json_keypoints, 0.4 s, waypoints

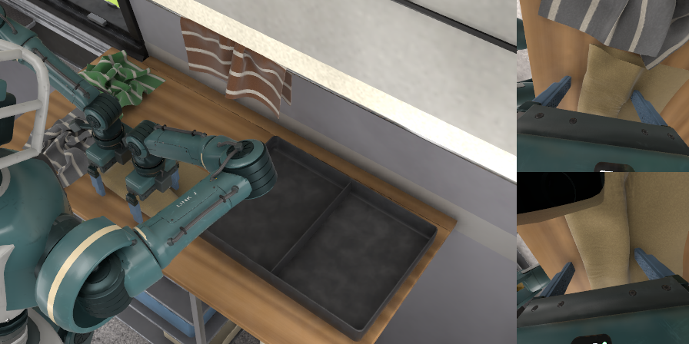R 370 -10 18, 0 0 -100, 100 -1 0, 109. L 375 110 20, 1 0 -100, 100 0 1, 109. Base. Camera -255 -763 1290, 51 38 -78, 60 -80 0
{"right": {"points": [370.1, -10.1, 138.1, 305.9, -9.0, 18.0, 434.8, -10.6, 18.3]}, "left": {"points": [373.6, 110.1, 139.9, 439.0, 110.1, 20.3, 310.0, 110.2, 19.4]}, "base": [0.0, 0.0, 0.000]}

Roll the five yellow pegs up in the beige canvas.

{"right": {"points": [368.7, -9.9, 137.8, 307.1, -8.8, 17.7, 431.0, -10.3, 18.0]}, "left": {"points": [372.0, 110.1, 138.9, 434.5, 110.1, 19.4, 311.5, 110.2, 18.4]}, "base": [-0.1, -0.1, 0.000]}
